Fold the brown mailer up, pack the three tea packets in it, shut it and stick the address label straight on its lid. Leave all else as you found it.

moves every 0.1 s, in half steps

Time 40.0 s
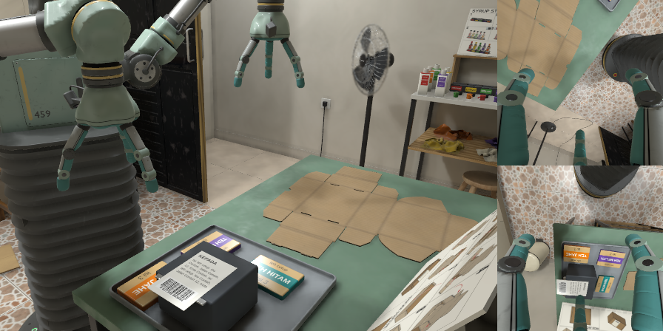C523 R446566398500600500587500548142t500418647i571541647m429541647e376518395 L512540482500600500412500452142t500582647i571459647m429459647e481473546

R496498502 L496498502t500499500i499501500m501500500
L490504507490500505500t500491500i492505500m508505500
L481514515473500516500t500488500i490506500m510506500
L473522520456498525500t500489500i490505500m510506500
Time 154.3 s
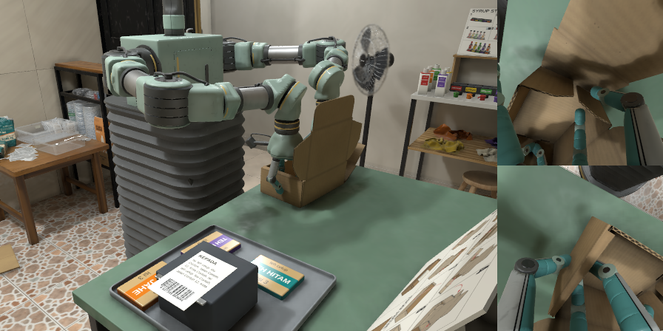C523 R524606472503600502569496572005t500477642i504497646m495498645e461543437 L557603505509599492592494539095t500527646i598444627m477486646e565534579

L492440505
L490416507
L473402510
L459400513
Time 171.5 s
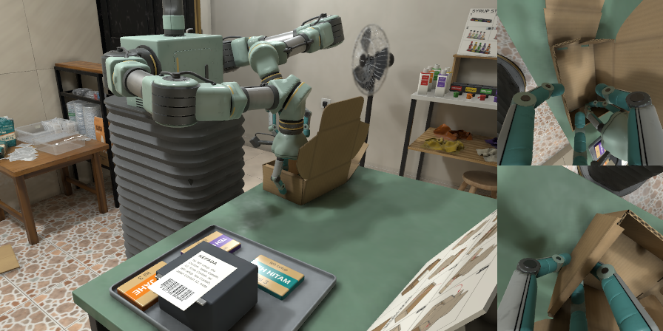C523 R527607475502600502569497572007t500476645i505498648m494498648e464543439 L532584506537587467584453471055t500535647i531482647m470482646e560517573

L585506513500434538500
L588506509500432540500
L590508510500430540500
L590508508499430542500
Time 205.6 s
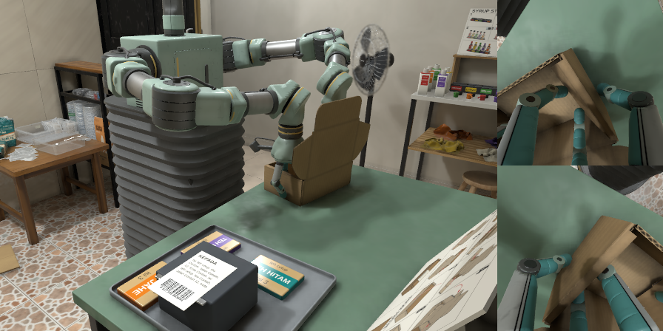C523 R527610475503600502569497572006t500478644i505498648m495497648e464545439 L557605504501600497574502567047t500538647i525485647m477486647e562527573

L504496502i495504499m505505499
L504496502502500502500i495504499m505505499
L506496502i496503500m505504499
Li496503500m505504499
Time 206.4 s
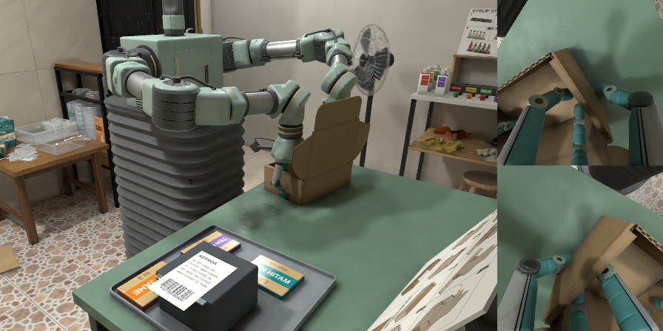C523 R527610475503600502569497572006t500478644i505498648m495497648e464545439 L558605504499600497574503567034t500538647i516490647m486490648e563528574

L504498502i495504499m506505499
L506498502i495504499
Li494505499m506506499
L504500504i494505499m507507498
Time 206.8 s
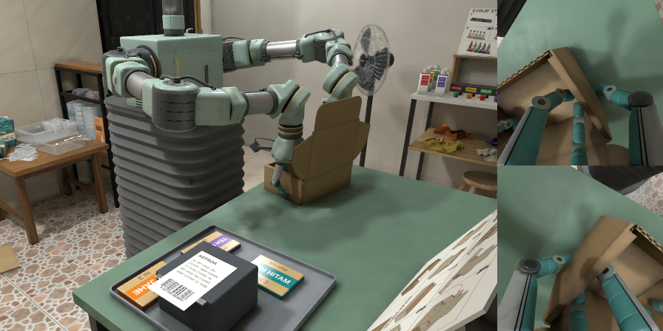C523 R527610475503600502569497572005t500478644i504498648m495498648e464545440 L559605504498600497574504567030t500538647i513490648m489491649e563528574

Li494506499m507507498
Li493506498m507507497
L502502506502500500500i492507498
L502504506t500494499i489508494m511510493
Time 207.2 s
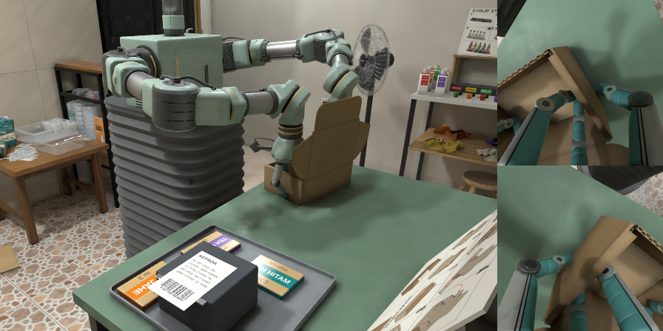C523 R527610475503600502569496573005t500478644i504498648m495498648e464546440 L559605504497600497574504567025t500538647i509492649m492492649e563528574

L502506504t500479493i475517480m526518479
Lt500468486i464523464m537524463
L504504506t500470485i463523459m539525457
Li463523460m538524458
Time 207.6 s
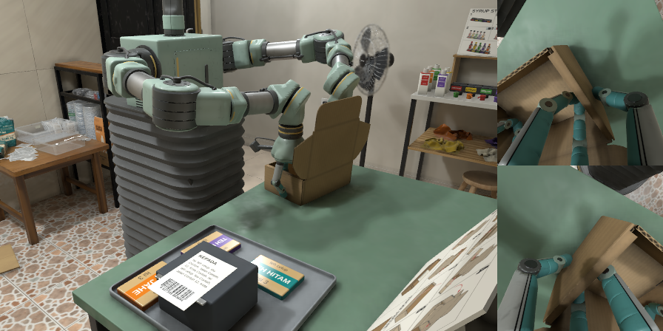C523 R527610475503600502569496573005t500478644i504499648m495498648e464546440 L559605504497600497574504567008t500527644i505499645m496499646e563528574

Lm538521459
Lt500478488i463515463m538516461
hold
Lt500477488
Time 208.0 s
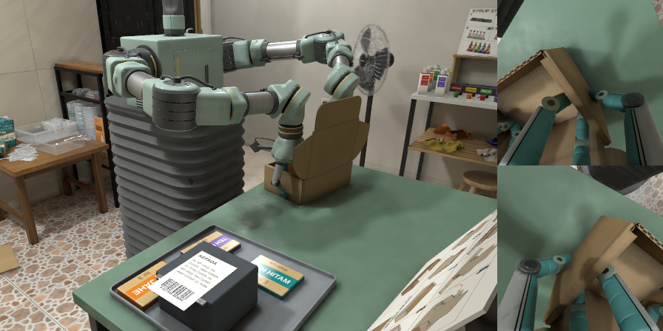C523 R527610475503600502569497573005t500478644i504498648m495498648e464546440 L559606504497600498574504567006t500522642i505503644m496503645e563529574

hold
R498498500
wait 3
R498498500
hold
Ri473489479m527489479
Ri474489479 Li464516463m537517461
R498498502i476489480m525489480 Lm536517461
R498500502t500506498i489494492m511495492 Lt500482491i468513471m532514469
R496502500t500499500i503500500m497500500 Lt500486494i472511477m529512475
R496504500t500498500i505501500m495501500 L498500500t500489496i474509481m527510479
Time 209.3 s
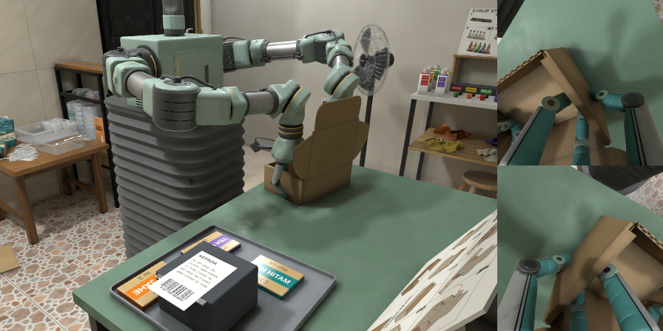C523 R527610475502600502569497572008t500477644i506499648m493499648e464545440 L559606504497600498574504567007t500523643i505503644m496503645e563529574

Rt500497500i506501500m494501500 Lt500490497i476508484m525509482
Rt500496500i506501500m494501500 Lt500492497i477507485m523508484
Rt500491501i512507500m489507500 Lt500492497i478507486m522508485
Ri519513499m482513499 Li478507486m523508485
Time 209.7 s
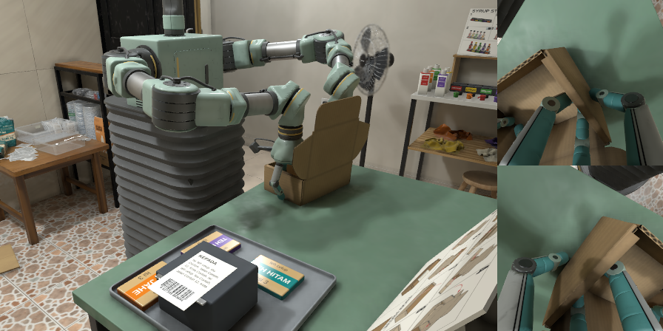C523 R527610475502600502569497573023t500470645i514504647m485503647e464546439 L559606504497600498574503567007t500524644i506503645m496503645e563528574

Rt500496502i517514499m483514499 Lt500493498i478506487m523508486
Rt500501501i510509499m490511499 Lm522507486
Rt500504501i500502500m500503500 Li478506487
Rt500505501i496498501m504500501
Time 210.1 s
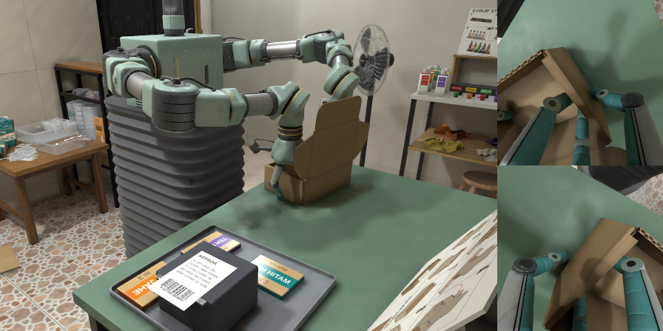C523 R527611475502600502569497573042t500470646i525514646m475514646e464546439 L559606504497600498574503567008t500524644i506503646m496503646e563528574

Rt500506501m505498501
Rt500505500i497498500 Lm522507486
Ri497499500
Rm501499500
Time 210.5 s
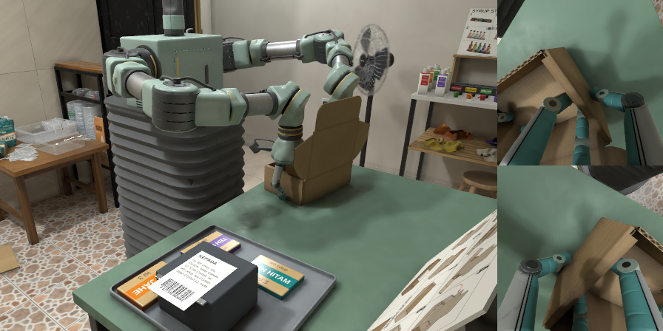C523 R527610475502600502569497573033t500476647i521512647m478513647e464546439 L559606504497600498574503567008t500524644i506503646m496503647e563528574

hold
hold
hold
R498496500
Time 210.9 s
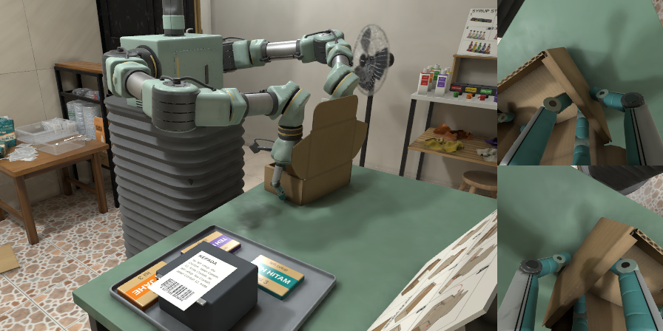C523 R527610475502600502569497573032t500476647i521512647m479512647e464546439 L559606504497600498574503567008t500524644i506503646m496503647e563528574

hold
L500504502
R498496502
R500484502
R500468502
R500440502
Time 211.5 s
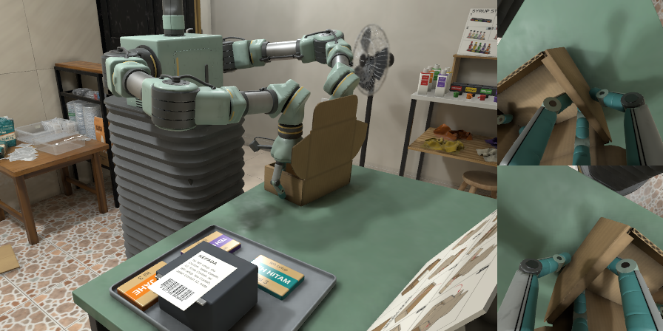C523 R527609475502600502569497573032t500476647i521512647m479512647e464545439 L559606504498600498574503567008t500524644i506503646m496503647e563529574

R498412502
R493392516
R484386539
R481406547
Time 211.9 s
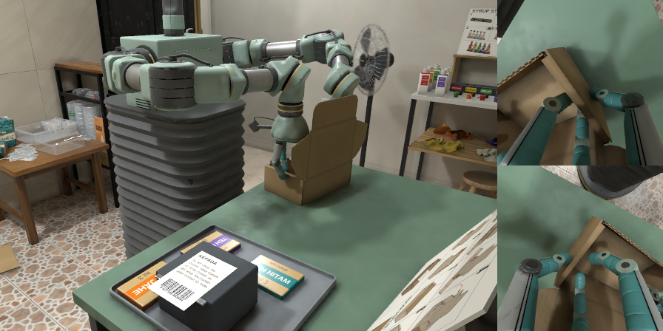C523 R526594476503600502569497572032t500475647i521512647m479512647e464534440 L559606504498600498574503567008t500524644i506503646m496503647e563529574

R486440537 L498504502
R491470519
hold
hold
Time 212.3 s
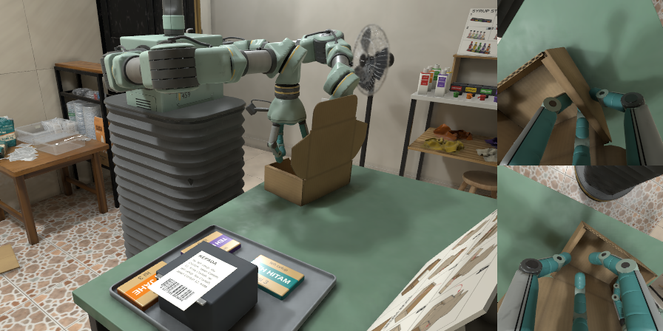C523 R524587481503600502569497572032t500476647i521512647m479512647e464527441 L559606504498600498574503567008t500524644i506503646m496503647e563529573

hold
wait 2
R479482477500526500500t500496500i504503500m496502500 Lt500490496i476508484m525509483
R461466453500550500500t500487500i512507500m489507500 L496502500t500486494i471510479m529511478
R444458434500572502500t500480500i518510500m482510500 L490502493500498500500t500485494i471511478m530512477
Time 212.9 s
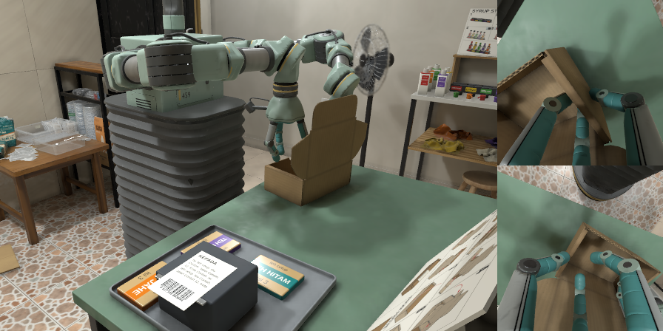C523 R522585478502600502576497565042t500470647i525514647m475514647e461525439 L559606504497600498574503567007t500523644i506503646m496503647e563528573

R436460428500580502500t500477500i521512500m479512500 L485500487500496500500
R434466426502584502500 L481498483
R435472424500584502500 L479496481500494500500i470511478m530511476
R436480426500584502500 L470496472500492500500
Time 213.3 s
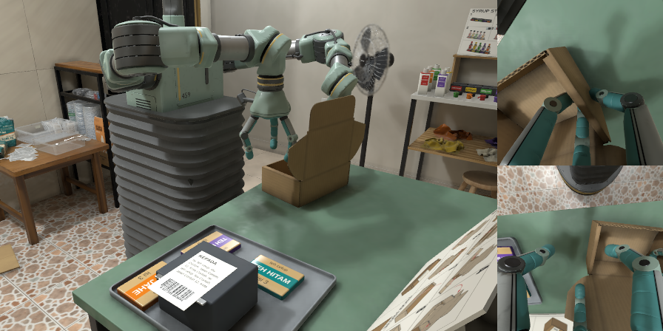C523 R514580468502600501595497532085t500449647i544525647m456525647e448517434 L558606502498600498573503568008t500524644i506503646m496504647e562528571

R436488426500582502500t500499500e423486475 L460498463500490500500
R436494428500582502500 L453498455498488500500t500484493i470511477
R436498428500580502500 L451498453498488500500
R438500428500580502500 L451498451500488500500
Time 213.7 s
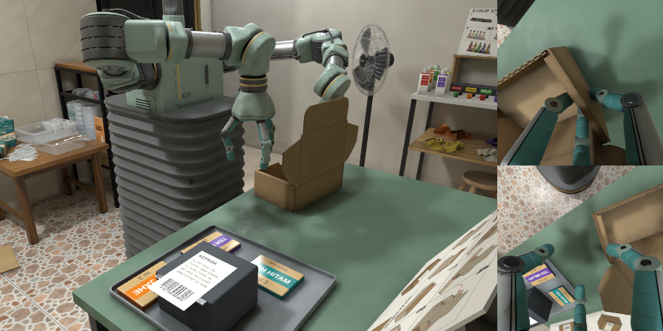C523 R503579455502600500599498483089t500448647i545526647m454526647e436515431 L551605495498600498569503572007t500523644i506503647m496503647e559527565

R438500428500580504500 L451498451500488500500
R442500432500576504500 L451498453500488500500
R448500441500568502500 L451498455498488500500
R462500460500546502500 L454500459498488500500
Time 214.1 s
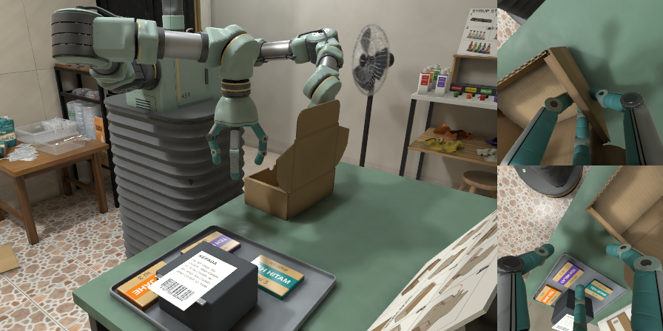C523 R493579444500600500583500445089t500447647i545526647m454526647e425514429 L543605487498600498564503577007t500523644i506503647m496503647e554527556

R479498479500526500500 L462500464498490500500
L473500476
hold
L494500498500498500500
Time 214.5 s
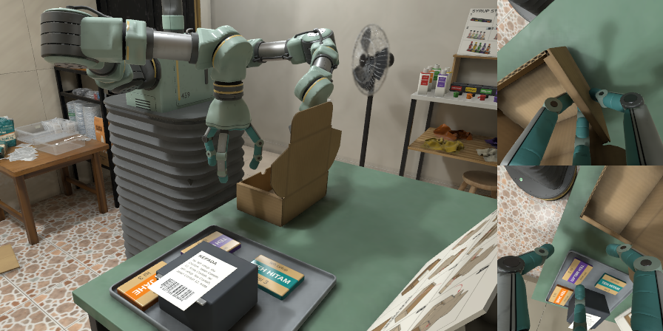C523 R491579441500600500576500435089t500447647i545526647m454526647e422513428 L538605483498600497561503579007t500523644i506503647m496503647e551527551

hold
hold
hold
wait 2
R500496506
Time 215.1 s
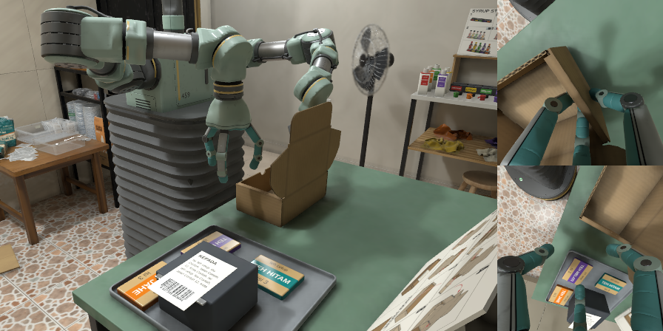C523 R491579441500600500576500435089t500447647i545526647m454526647e422513428 L538605482498600497560503580007t500523644i506503647m496503647e551527551

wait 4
Lt500492497i483506490m516506490
Lt500499500i499500500m501500500
Lt500501500i501499500m499499500
Lt500502500i502499500m498499500
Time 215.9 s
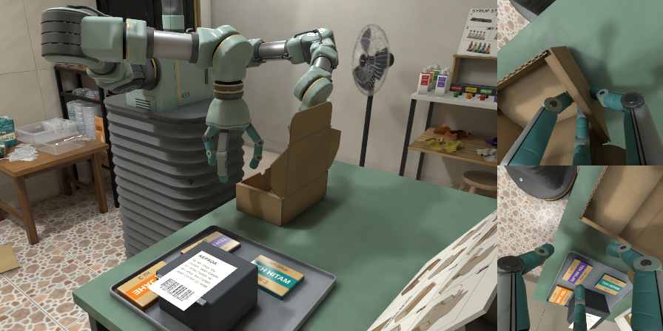C523 R491579441500600500576500435089t500447647i545526647m454526647e422513428 L538605482498600497560503580010t500525645i507502648m494502648e551527551

Lt500503500i502499499m498499499
Lt500507500i507494499m493494499
Lt500509501i513489499m487489499
Lt500506502i511489500m487488500
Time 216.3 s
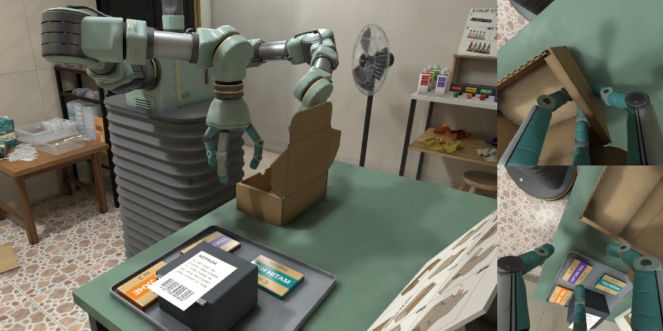C523 R491579441500600500576500435089t500447647i545526647m454526647e422513428 L538606482498600497560503580018t500531645i511499646m491499647e551527551

Lt500500501i507492500
Lt500496500m496496500
Lt500495500
Lt500494500i500499500
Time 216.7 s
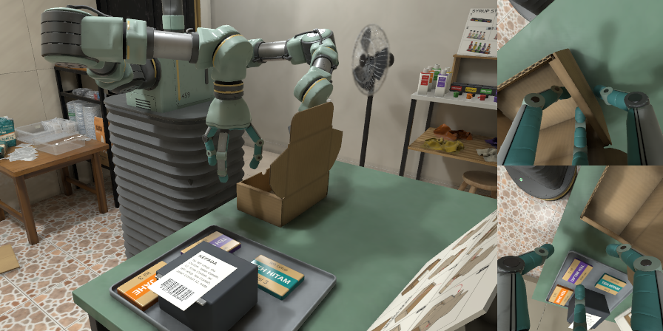C523 R491579441500600500576500435089t500447647i545526647m454526647e422513428 L538606482498600497560503580035t500531646i520489646m480489647e551527551

Lt500494500
Lt500494500
hold
Lt500496498i493504497m507504497
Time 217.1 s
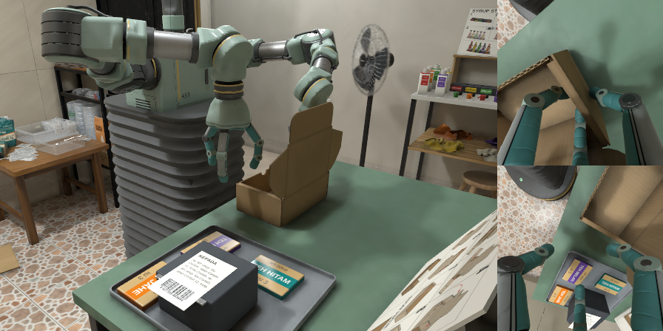C523 R491579441500600500576500435089t500447647i545526647m454526647e422513428 L538606482498600497560503580030t500524646i520489646m480489646e551527551

Lt500490496i485508493m515508493
Lt500500501i501499501m499499501
hold
Lm490495504
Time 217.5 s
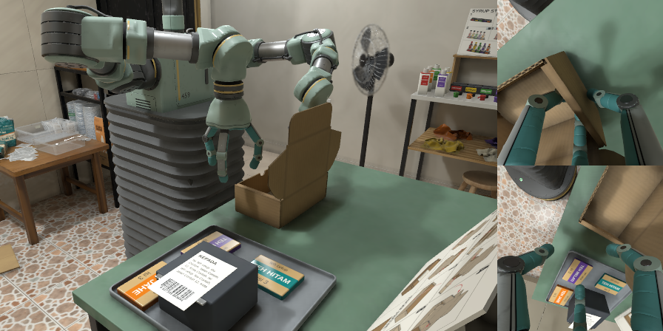C523 R491579441500600500576500435089t500447647i545526647m454526647e422513428 L538606482498600497560503580023t500521646i516491645m484491646e551527551

Lm496498501
hold
L500492502
L500480502
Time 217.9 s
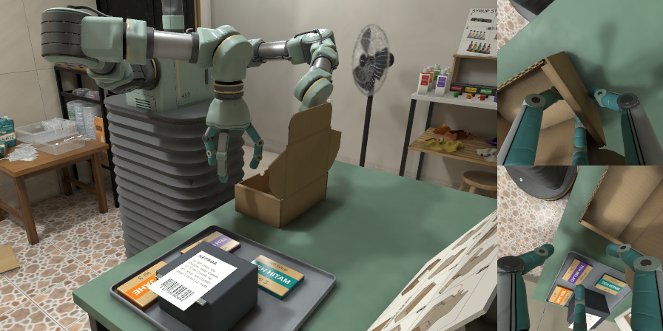C523 R491579441500600500576500435089t500447647i545526647m454526647e422513428 L538606482498600497560503580029t500523647i519489647m480489647e551527551

L500476502
L500480504
hold
L498494504
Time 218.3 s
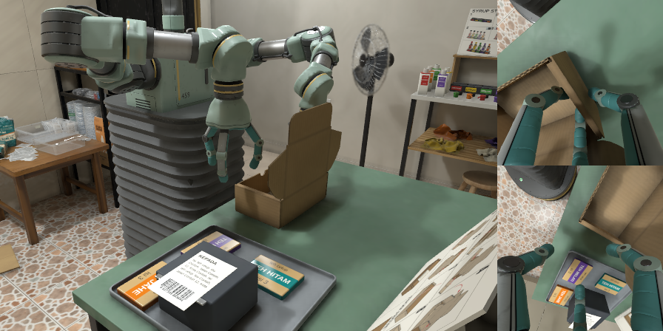C523 R491579441500600500576500435089t500447647i545526647m454526647e422513428 L538603482498600497560503580029t500523647i519489647m480489647e551525551

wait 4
L502498506
hold
hold
hold
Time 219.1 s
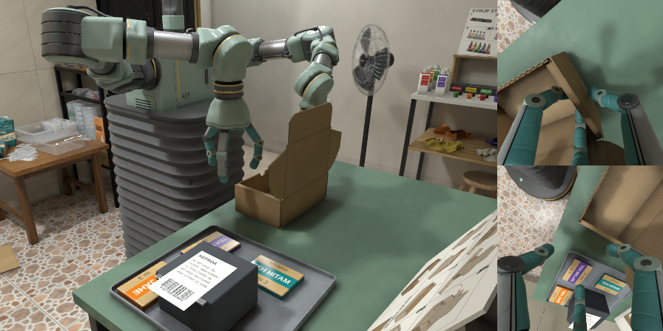C523 R491579441500600500576500435089t500447647i545526647m454526647e422513428 L538603483498600497560503580029t500523647i519489647m480489647e551525552

hold
L500462504
L500426506
L501398516
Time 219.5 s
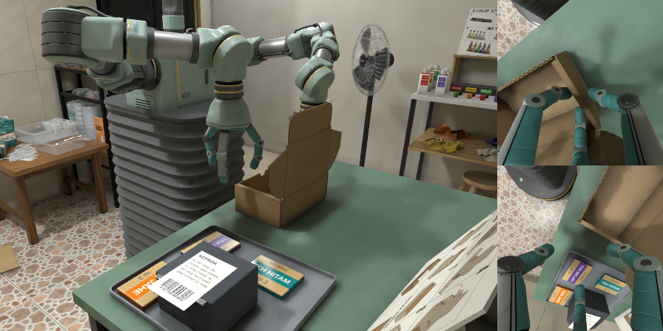C523 R491579441500600500576500435089t500447647i545526647m454526647e422513428 L539597483498600497560503580029t500523647i519489647m480489647e551523552

L504396534498498502500e502428536
L510408573498494502500e520430573
L517422609496490504500
L522432638496488504500
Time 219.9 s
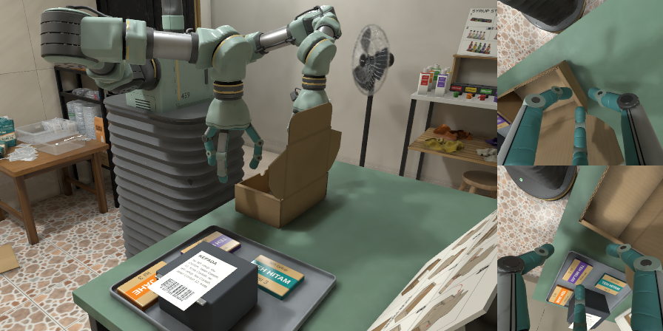C523 R491579441500600500576500435089t500447647i545526647m454526647e422513428 L540583494497600495558505582029t500523647i519489647m480489647e553511562

L523436652494486504500
L522438656494486504500
L522440658494486506500
L522442658496486506500
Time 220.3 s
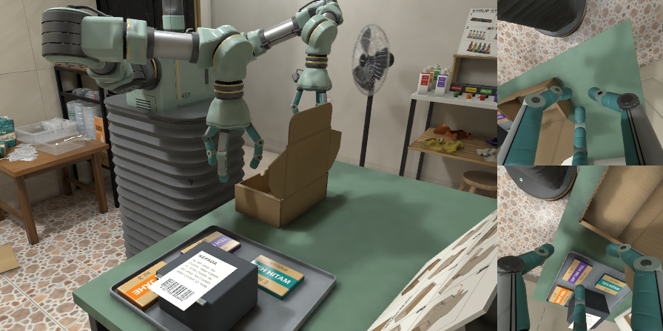C523 R491579441500600500576500435089t500447647i545526647m454526647e422513428 L544574517496600491551510585029t500523647i519489647m480489647e559504588

L522442658496488506500
L522442656496488504500
L521444648496488504500
L513458609498490504500
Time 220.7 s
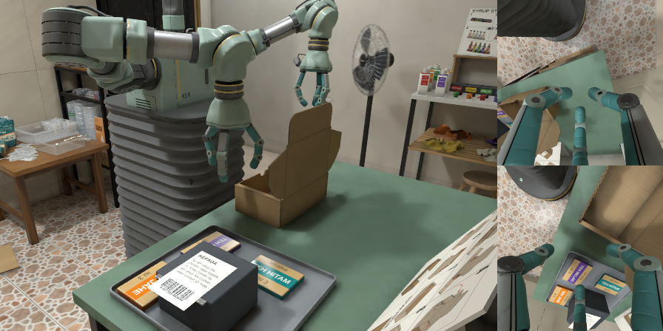C523 R491579441500600500576500435089t500447647i545526647m454526647e422513428 L548565540494599488545514588029t500523647i519489647m480489647e559502615

L506476564
hold
hold
L500496502
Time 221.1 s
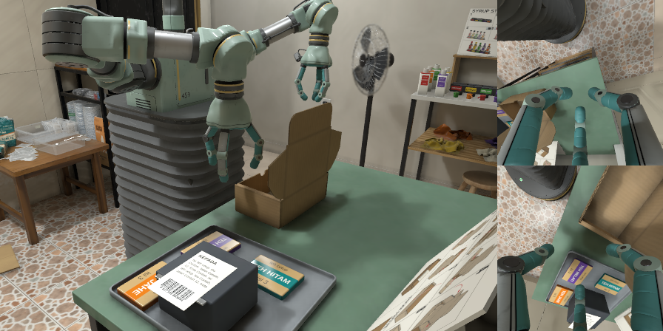C523 R491579441500600500576500435089t500447647i545526647m454526647e422513428 L549563546493599488543514589029t500523647i519489647m480489647e558503623

hold
B500499500
B501491500
B502477500
